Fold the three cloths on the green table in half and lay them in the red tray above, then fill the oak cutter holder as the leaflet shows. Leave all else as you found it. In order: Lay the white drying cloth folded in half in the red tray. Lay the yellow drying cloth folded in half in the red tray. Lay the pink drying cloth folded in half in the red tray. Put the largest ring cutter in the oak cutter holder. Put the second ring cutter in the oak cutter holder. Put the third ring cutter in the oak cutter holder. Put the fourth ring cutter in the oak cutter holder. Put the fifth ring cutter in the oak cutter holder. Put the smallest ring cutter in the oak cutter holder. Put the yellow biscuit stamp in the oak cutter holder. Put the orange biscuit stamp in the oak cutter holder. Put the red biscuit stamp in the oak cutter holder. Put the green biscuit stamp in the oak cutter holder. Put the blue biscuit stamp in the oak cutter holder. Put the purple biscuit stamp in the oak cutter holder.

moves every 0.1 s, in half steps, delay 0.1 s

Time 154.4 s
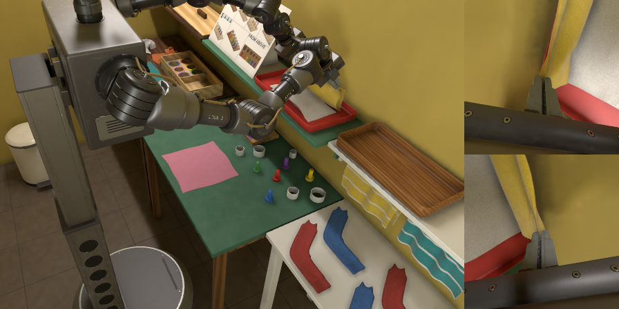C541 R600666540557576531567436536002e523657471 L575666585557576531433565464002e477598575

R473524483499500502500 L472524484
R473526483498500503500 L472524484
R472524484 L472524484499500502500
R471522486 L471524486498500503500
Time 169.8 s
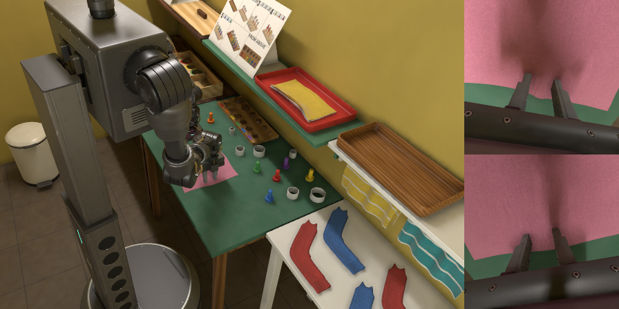C541 R490785536500600500588500548033e470704466 L465785582500600500412500452032e434667605

hold
R503504500500500500490 L500504500497500500492
R503504500500500500490
R503504500500500500490 L500504500500500500500
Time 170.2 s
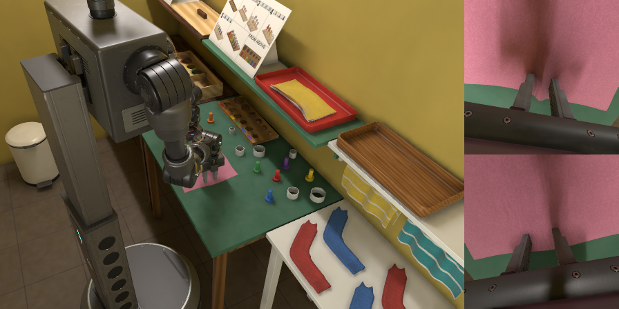C541 R490785536500600500588500548033e470704466 L465785582500600500412500452025e434667605

R501504498500500500496
hold
hold
R501504498500500500492 L500504500500500500492
hold
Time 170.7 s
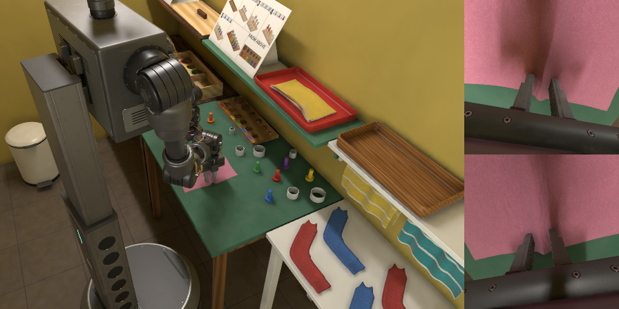C541 R490785536500600500588500548025e470704466 L465785582500600500412500452025e434667605

R500504497500500500491
hold
hold
R501504498500500500492 L499504502499500502491
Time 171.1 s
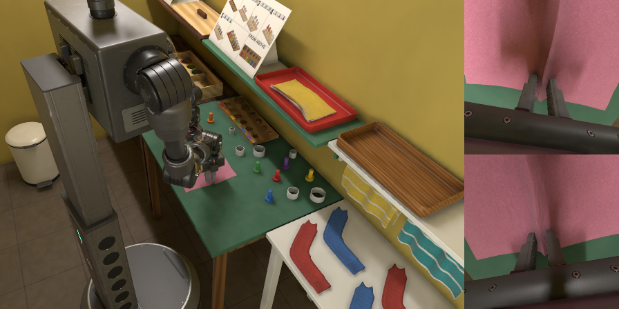C541 R490785536500600500588500548016e470704466 L465785582500600500412500452017e434667605

R501504498500500500492 L499504502499500502491
R501504498500500500495 L499504502500500500495
hold
hold
